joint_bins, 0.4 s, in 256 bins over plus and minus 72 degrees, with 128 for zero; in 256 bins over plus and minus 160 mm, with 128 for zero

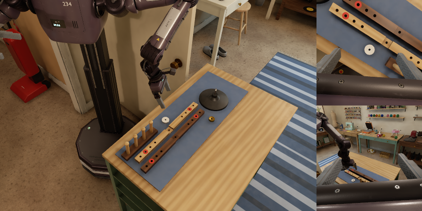R joints 44 44 -13 113 -65 36 -115, 444 -55 591, -3 100 -7, 100 3 5, 110. L joints 37 104 -75 134 -63 -35 24, 230 458 187, 4 36 -93, 99 -11 0, 110. Torso joints 912. Base. Camera 1090 529 1087, -66 -8 -74, -12 99 0

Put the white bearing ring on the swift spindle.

128 128 128 128 128 128 128 255 118 119 118 114 157 123 103 150 128 128 128 128
